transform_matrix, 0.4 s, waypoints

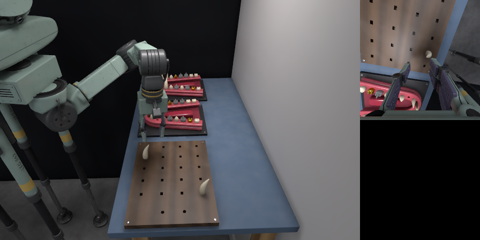R 589 -42 89, -7 -2 -100, -92 -39 7, 46. Camera 770 -622 584, -12 80 -59, 99 14 -1
matrix: 0.387 -0.919 -0.072 0.589 -0.922 -0.386 -0.022 -0.042 -0.008 0.074 -0.997 0.089; gripper: 0.046

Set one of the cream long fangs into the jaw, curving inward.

matrix: 0.176 -0.980 -0.095 0.566 -0.984 -0.175 -0.019 -0.070 0.002 0.096 -0.995 0.087
